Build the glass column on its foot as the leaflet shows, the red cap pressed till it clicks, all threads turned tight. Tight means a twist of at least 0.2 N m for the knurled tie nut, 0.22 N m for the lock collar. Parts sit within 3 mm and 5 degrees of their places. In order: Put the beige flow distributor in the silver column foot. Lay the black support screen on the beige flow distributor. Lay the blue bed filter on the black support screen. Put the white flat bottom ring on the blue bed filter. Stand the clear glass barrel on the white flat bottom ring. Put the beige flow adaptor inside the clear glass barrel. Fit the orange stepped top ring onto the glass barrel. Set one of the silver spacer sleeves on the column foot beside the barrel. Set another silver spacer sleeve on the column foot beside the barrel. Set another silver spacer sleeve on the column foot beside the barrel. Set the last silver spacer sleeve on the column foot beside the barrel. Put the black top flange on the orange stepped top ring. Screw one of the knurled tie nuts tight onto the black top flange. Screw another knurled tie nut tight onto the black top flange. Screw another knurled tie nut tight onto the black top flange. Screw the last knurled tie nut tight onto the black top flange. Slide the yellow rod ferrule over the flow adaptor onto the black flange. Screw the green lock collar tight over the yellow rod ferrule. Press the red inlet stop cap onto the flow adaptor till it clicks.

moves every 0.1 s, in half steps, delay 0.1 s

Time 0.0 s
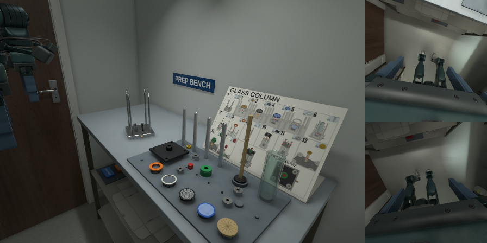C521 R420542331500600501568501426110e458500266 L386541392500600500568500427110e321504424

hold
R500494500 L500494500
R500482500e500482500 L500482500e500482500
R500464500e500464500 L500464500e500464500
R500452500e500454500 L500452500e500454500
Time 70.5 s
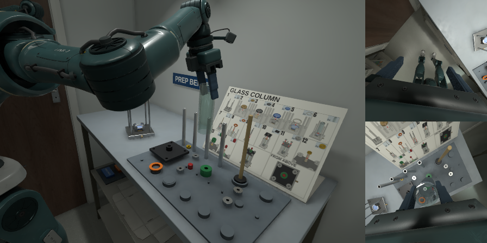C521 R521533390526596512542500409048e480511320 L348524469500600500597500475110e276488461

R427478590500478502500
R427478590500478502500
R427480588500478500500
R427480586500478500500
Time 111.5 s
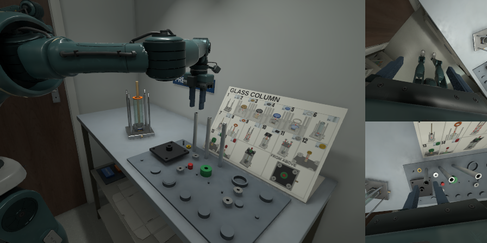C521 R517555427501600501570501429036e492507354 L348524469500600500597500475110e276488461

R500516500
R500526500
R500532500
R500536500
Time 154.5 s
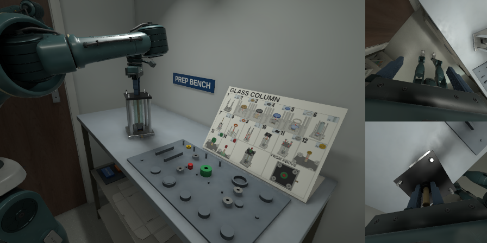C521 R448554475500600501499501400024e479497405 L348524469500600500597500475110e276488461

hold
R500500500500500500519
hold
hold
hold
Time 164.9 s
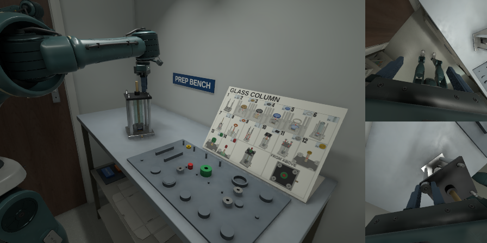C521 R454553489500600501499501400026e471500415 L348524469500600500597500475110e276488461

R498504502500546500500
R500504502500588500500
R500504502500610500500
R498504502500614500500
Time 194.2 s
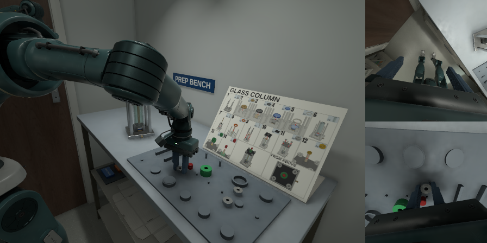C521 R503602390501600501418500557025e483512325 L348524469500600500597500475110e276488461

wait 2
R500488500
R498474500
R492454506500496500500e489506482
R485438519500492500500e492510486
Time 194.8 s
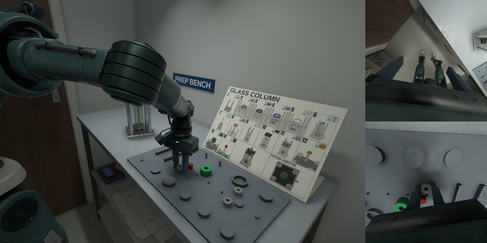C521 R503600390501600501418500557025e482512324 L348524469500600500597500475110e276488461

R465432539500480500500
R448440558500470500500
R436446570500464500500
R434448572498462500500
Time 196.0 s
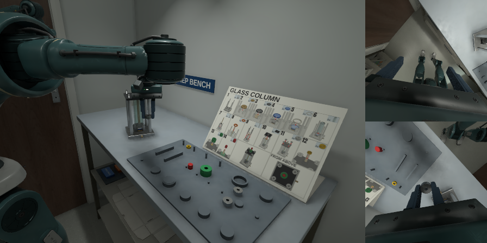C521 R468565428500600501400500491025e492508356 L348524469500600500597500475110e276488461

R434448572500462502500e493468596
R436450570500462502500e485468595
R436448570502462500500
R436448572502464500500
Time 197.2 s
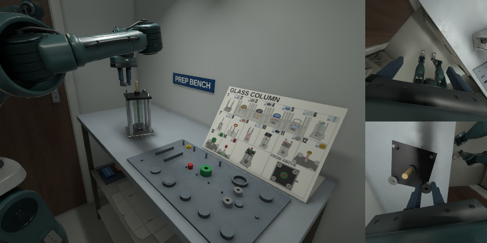C521 R434545477499600500437500422025e473495412 L348524469500600500597500475110e276488461

R498510514
R500504504500498500500
hold
hold
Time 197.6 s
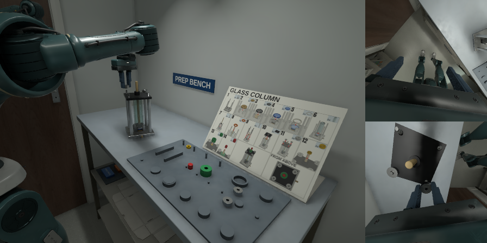C521 R433548481499600501442500418025e471496415 L348524469500600500597500475110e276488461

hold
R500504500
R500508500
R500510500
R500510500
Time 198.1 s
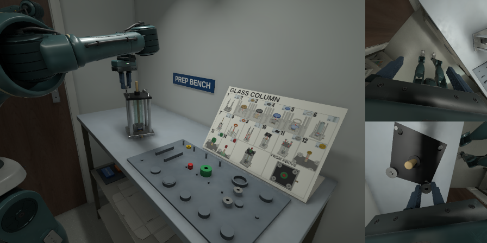C521 R433549481499600501442500418025e471496415 L348524469500600500597500475110e276488461

R500512500
R500512500
R500510500
R500510500
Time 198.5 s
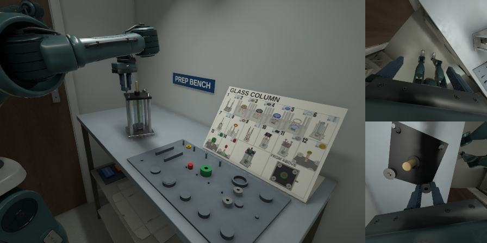C521 R433551481499600501442500418024e471497415 L348524469500600500597500475110e276488461

R500510500
R500510500
R500506500
hold
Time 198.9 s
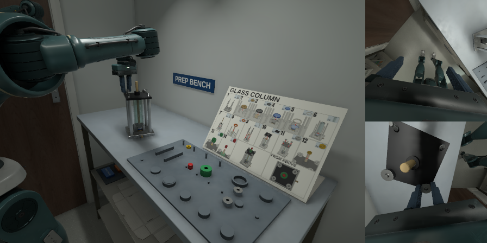C521 R433553481499600501442500419024e471498415 L348524469500600500597500475110e276488461

hold
R500502500
R500502500500508500500
R500504500500546500500
R500504500500586500500
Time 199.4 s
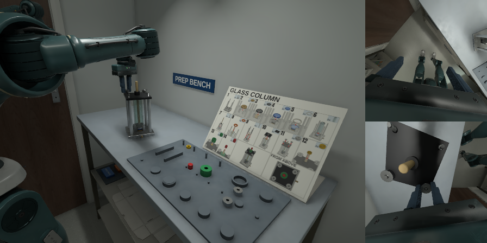C521 R433553481499600501438500422024e471498415 L348524469500600500597500475110e276488461

R500504500500606500500
R500504500500612500500
R500502500500612500500
R500502500498612500500e498486498
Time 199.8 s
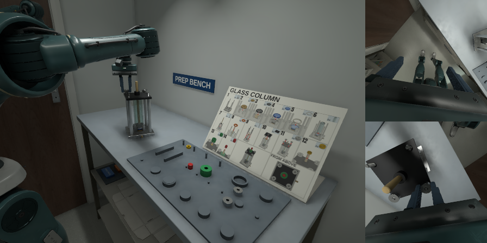C521 R433553481499600501401500486024e471498415 L348524469500600500597500475110e276488461

R498502500498614500500
R498502500500612500500
R498502500500612500500
R498502500500612500500
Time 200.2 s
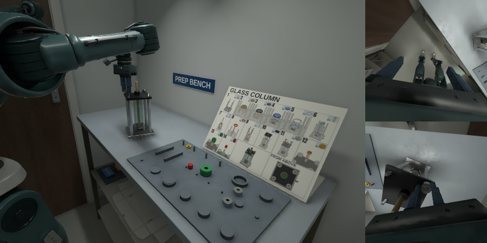C521 R433553481499600501422499563024e471496415 L348524469500600500597500475110e276488461

R498502500500610500500
R498502500500612500500
R498502500500612500500
R498502500500612500500e496486500
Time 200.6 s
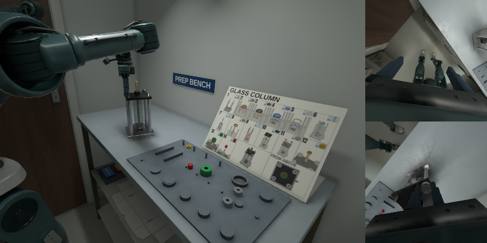C521 R433553481500600501492499600024e471495414 L348524469500600500597500475110e276488461

R498502502500612500500
R498502502500604502500
R498502502500566502500
hold
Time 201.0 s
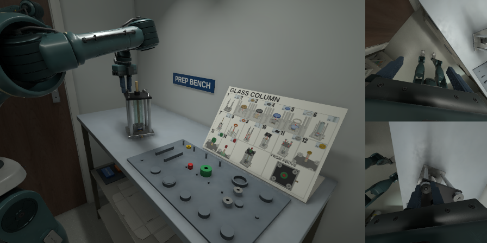C521 R433553481500600501563499578024e470492414 L348524469500600500597500475110e276488461

R498502502500504500500
hold
hold
R500500500500500500500
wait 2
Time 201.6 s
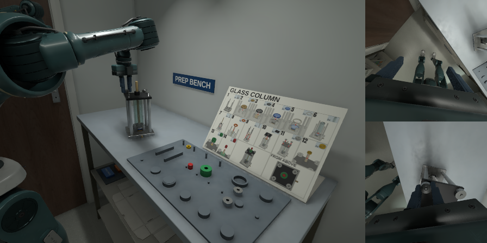C521 R433553481500600501567499574024e470492414 L348524469500600500597500475110e276488461

hold
R500500502500500500511
hold
hold
hold
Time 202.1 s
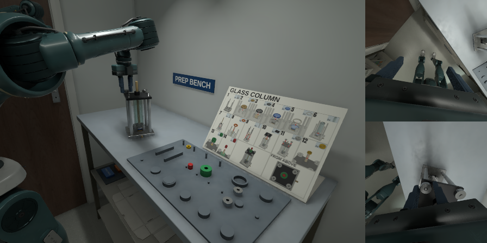C521 R433553481500600501567499574035e470492414 L348524469500600500597500475110e276488461

R500500498500496500500
R498502500500460500500
R498502502500416500500
R498502502500392500500
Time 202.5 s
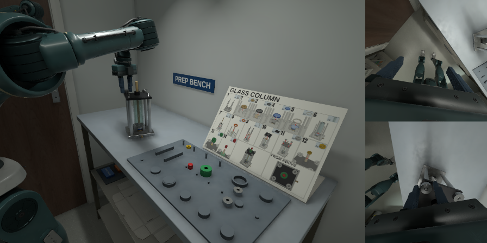C521 R433554481500600501551499586035e470493414 L348524469500600500597500475110e276488461

R500500500500386500500
R500500500500384500500
R500500500500386500500
R500500500500384500500
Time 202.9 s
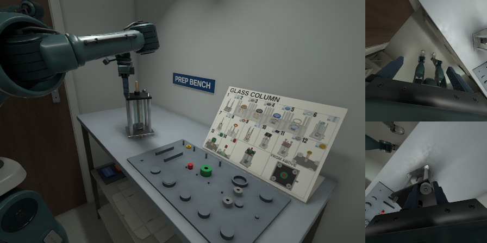C521 R433554481499600501471499596035e471495415 L348524469500600500597500475110e276488461

R500500500500384500500e500500500
R500500500500386500500
R500498500500386500500
R500500500500384500500
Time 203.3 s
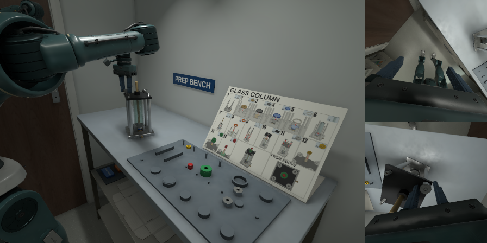C521 R433554481499600501410499543035e471496415 L348524469500600500597500475110e276488461

R502500500500384500500
R500502500500384500500
R500500500500384500500
R500500500500384500500
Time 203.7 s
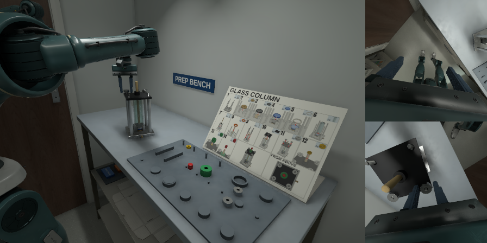C521 R433554481500600501408500461035e471498415 L348524469500600500597500475110e276488461

R500500500500386500500e500500500
R500500500500386502500
R500500500500384502500
R500500500500384500500
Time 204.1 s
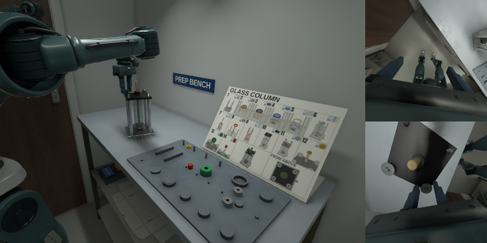C521 R433554481499600501467500406035e471499415 L348524469500600500597500475110e276488461

R500500500500386500500
R498500500500384500500
R500500500500384500500
R500500500500384500500e498498502
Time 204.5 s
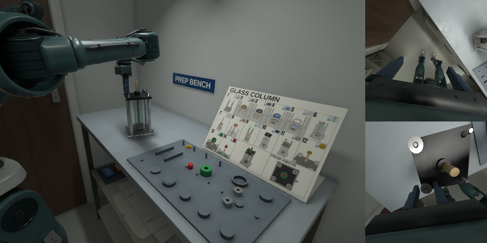C521 R433554481499600501548501412035e472501415 L348524469500600500597500475110e276488461

R500500500500384500500
R500500500500384500500
R500500500500388500500
R500500500500424500500
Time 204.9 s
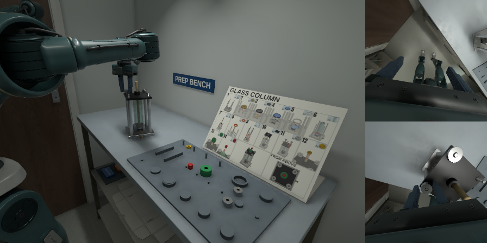C521 R433554481499600501597501477035e472501415 L348524469500600500597500475110e276488461

R500500500500468500500
R500500500500494500500
R500500500500500500465
hold
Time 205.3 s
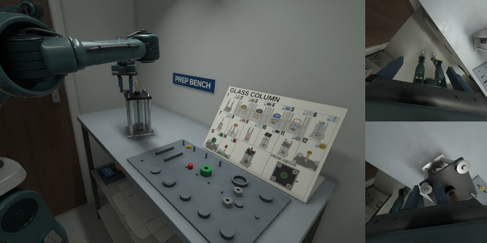C521 R433554481499600501600501501035e472502415 L348524469500600500597500475110e276488461

hold
hold
R500500500500502500500
R500500500500534500500
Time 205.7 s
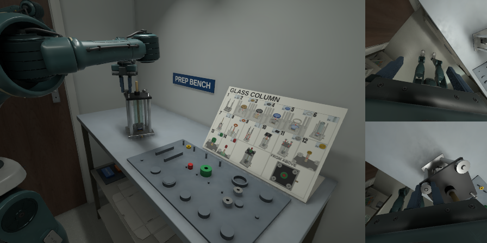C521 R433554481500600501600500501024e472502415 L348524469500600500597500475110e276488461

R500500500500576500500
R498500500500602500500e500490498
R498500500500608500500
R498500500500608500500
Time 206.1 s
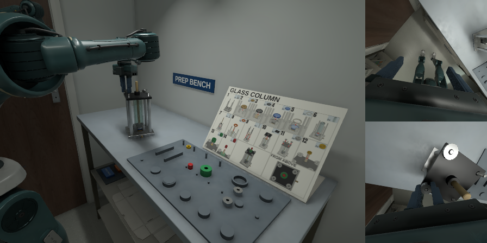C521 R433554481499600501586501448024e472501415 L348524469500600500597500475110e276488461

R498500500500606500500
R498500500500606500500
R498500500500606500500
R498500502500608500500
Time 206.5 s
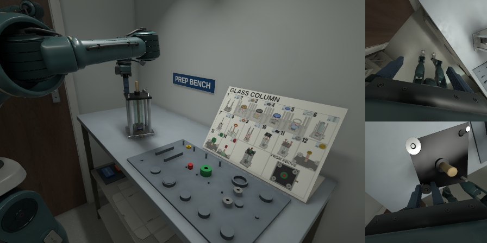C521 R433554481499600501525501403024e472500415 L348524469500600500597500475110e276488461

R498500502500608500500e498490500
R498500502500608500500
R498500502500608500500
R498500502500606500500
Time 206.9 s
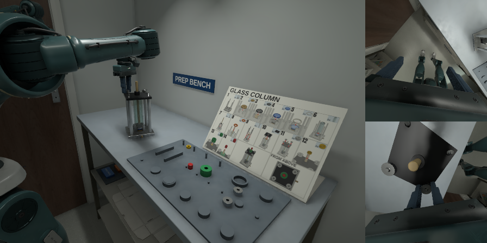C521 R433554481499600501450500414024e472499415 L348524469500600500597500475110e276489461

R498500502500606500500
R498500502500606500500
R498500502500608500500
R498500502500608500500e496488502
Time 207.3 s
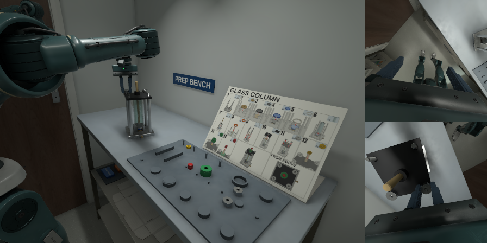C521 R433554481499600501404500474024e472498415 L348524469500600500597500475110e276488461

R498500504500608500500
R498498504500606500500
R500498504500606500500
R500498502500606500500
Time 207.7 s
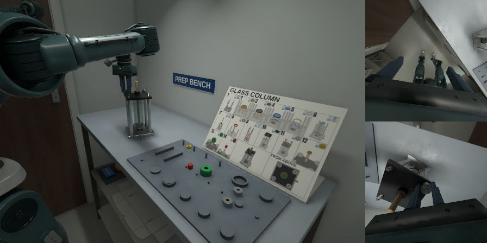C521 R433554481500600501413499549024e471497415 L348524469500600500597500475110e276488461

R500498502500606500500
R500498502500608500500e496488502
R500498502500608500500
R500498502500608500500
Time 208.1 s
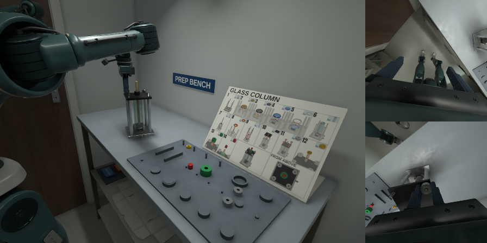C521 R433554481500600501473499596024e471495415 L348524469500600500597500475110e276488461

R500498502500606500500
R500498502500606500500
R500498502500604500500
R500498500500574500500e496488500
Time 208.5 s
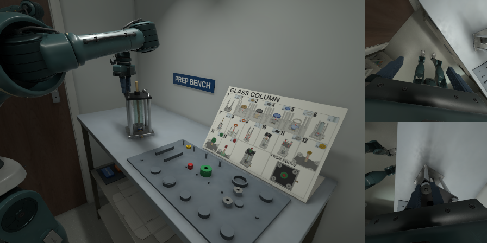C521 R433554481500600501547499588024e471494415 L348524469500600500597500475110e276488461

R500498500500532500500
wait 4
R500496500
hold
hold
R500496500500500500511
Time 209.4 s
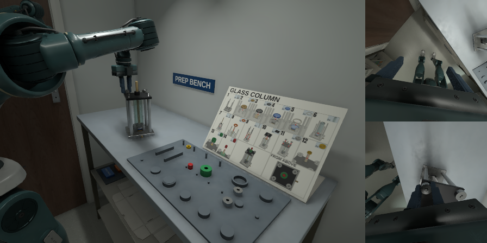C521 R433554481500600501566499575024e470493414 L348524469500600500597500475110e276489461

hold
hold
hold
R500502500500484500500
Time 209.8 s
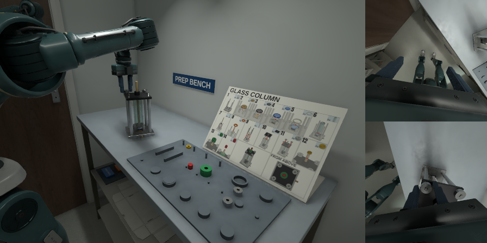C521 R433553481500600501566499575035e470492414 L348524469500600500597500475110e276488461

R500502500500440500500
R500500500500402500500
R500500500500388500500
R500500500500386500500
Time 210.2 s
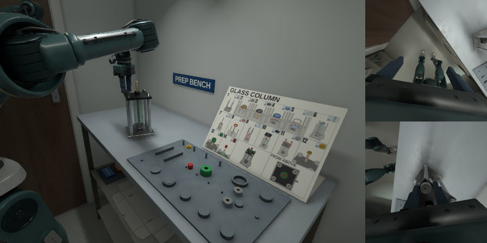C521 R433553481500600501523499597035e470494415 L348524469500600500597500475110e276489461

R500500500500384500500
R500500500500384500500
R500500500500384500500e502502498
R500500500500386500500
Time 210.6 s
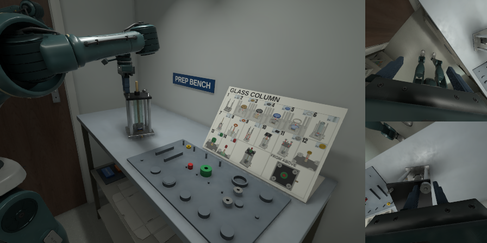C521 R433553481499600501444499583035e471496415 L348524469500600500597500475110e276489461

R500500500500384500500
R500502500500384500500
R500500500500384500500
R500500500500384500500
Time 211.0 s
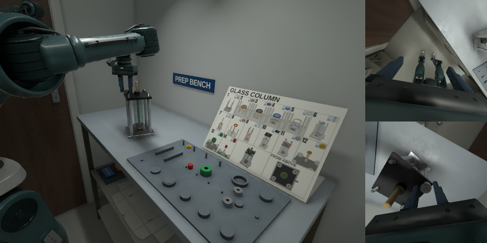C521 R433553481499600501401499513035e471497415 L348524469500600500597500475110e276488461

R500500500500386500500
R500500500500386500500e500500500
R500500500500384500500
R500498500500384500500
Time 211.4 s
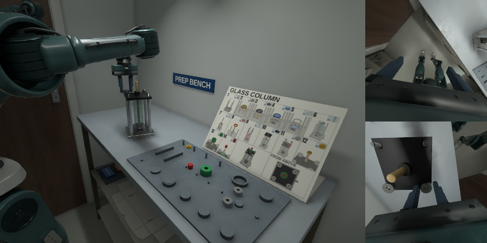C521 R433553481500600501423500436035e471499415 L348524469500600500597500475110e276488461

R500500500500384500500
R500500500500384502500
R500500500500384502500
R500500500500386500500
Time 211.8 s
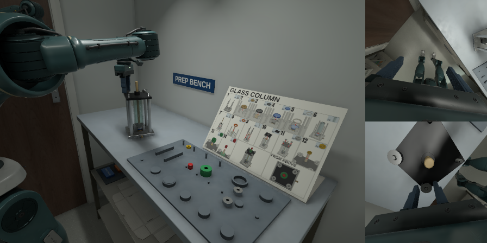C521 R433553481499600501497501400035e471500415 L348524469500600500597500475110e276488461

R500500500500386500500e498498502
R500500500500386500500
R500500502500384500500
R500500500500384500500
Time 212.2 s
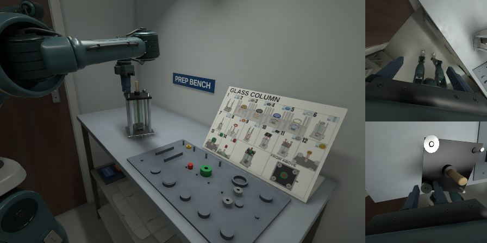C521 R433553481499600501572501431035e471500415 L348524469500600500597500475110e276488461

R500500500500386500500
R500500500500402500500
R500500500500444500500
R500500500500482500500
